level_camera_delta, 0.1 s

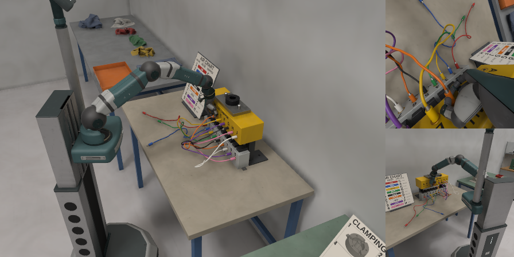R 124 1049 1658, 54 76 -37, -34 59 73, 1, tips 20 35 105, 19 58 108, 6 45 62. Base. Camera 2060, -1 56 83, 100 1 0

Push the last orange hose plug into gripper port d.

R501500501500500500499t500511494i502488493m500500500 B500500500
